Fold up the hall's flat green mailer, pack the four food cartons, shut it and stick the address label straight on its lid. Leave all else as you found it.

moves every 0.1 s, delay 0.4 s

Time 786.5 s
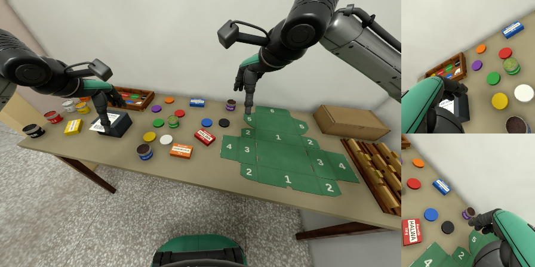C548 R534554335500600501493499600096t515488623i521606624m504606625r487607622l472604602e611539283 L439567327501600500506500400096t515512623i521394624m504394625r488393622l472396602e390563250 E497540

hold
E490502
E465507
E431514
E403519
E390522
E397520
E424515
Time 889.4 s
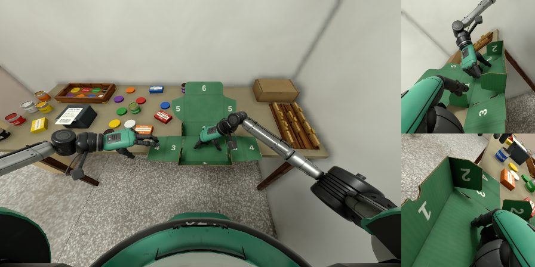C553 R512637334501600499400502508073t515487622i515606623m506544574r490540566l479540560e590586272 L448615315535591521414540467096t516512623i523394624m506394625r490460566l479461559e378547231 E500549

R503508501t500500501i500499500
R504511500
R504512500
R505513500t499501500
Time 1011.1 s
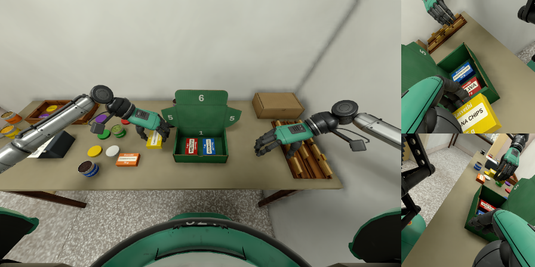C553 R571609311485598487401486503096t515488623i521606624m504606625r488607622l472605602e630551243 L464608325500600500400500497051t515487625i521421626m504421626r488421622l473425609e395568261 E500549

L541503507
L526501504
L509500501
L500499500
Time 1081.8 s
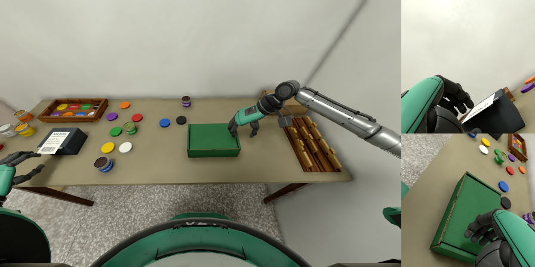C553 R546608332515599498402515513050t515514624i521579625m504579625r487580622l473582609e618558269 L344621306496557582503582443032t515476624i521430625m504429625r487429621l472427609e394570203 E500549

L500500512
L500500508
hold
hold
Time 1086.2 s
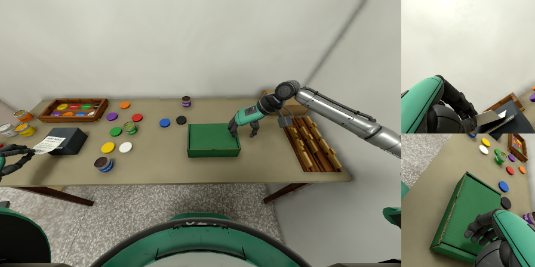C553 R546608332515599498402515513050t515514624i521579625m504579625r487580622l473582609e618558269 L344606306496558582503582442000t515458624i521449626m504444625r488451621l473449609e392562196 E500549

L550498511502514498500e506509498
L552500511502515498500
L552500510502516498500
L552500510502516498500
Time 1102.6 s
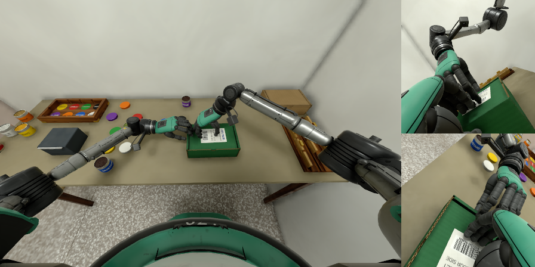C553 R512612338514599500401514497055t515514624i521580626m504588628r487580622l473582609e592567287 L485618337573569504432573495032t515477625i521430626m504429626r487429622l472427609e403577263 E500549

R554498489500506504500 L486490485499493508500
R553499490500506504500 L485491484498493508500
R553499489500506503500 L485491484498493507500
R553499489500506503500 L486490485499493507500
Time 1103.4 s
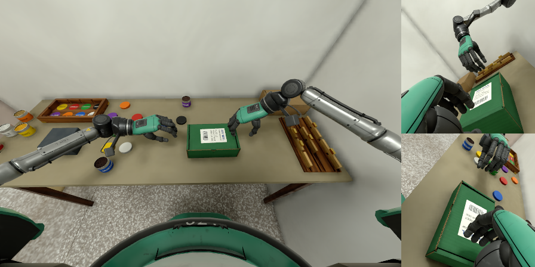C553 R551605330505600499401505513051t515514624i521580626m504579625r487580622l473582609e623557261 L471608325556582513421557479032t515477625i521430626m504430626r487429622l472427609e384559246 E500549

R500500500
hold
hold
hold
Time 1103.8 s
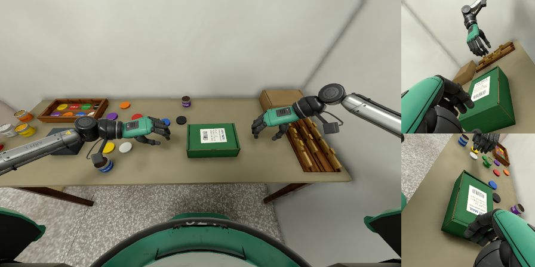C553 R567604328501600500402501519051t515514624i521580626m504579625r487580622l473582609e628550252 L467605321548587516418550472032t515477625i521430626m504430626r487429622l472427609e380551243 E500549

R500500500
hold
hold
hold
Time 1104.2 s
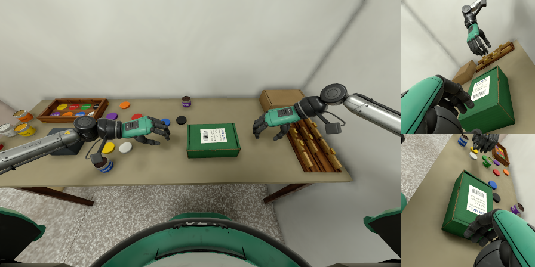C553 R567604327501600499402501519051t515514624i521580626m504579625r487580622l473582609e629550252 L467605321548586515418550473032t515477625i521430626m504430626r487429622l472427609e381551242 E500549

hold
hold
hold
hold
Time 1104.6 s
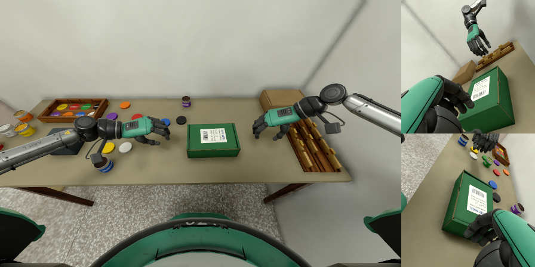C553 R567605327501600499402501519051t515514624i521580626m504579625r487580622l473582609e629550252 L467605321548586515418550473032t515477625i521430626m504430626r487429622l472427609e381551242 E500549

hold
hold
hold
hold
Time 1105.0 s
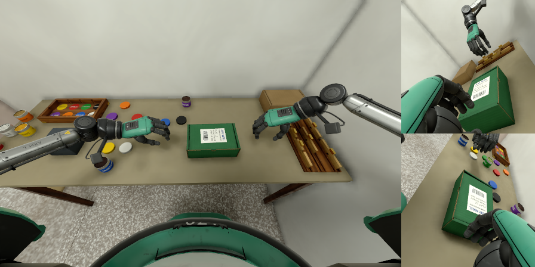C553 R567605328501600499402501519051t515514624i521580626m504579625r487580622l473582609e629550252 L467605321548586515418550473032t515477625i521430626m504430626r487429622l472427609e381551243 E500549

done
